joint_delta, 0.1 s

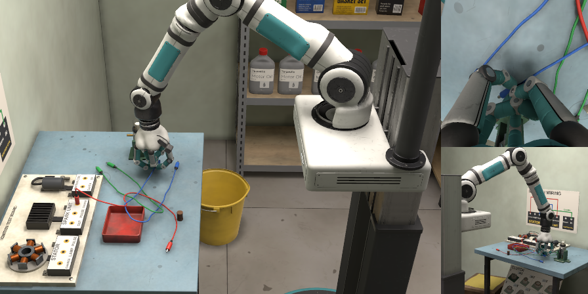R joints 19 53 97 1 35 -1, 559 -166 22, -8 3 -100, 95 -31 -8, 6, tips 0 -7 134, -15 5 113, 6 9 131, -7 13 133, 20 8 89. Torso joints 808. Base. Camera 377 1340 1145, -1 -82 -57, -100 0 1

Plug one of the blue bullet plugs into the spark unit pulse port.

R501494502500505499494t500512490i494502489m495492493r505489492l499499504 B500500500
